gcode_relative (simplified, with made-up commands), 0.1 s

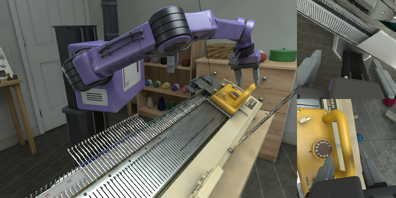R 584 82 242, 25 26 -93, 93 -34 16, 50. L 274 136 279, 0 0 -100, 0 -100 0, 94. Base. Camera 445 -765 458, -29 90 -34, 95 30 -3

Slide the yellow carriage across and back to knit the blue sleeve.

T1 G91 G1 X3.6 Y3.8 Z-10.1
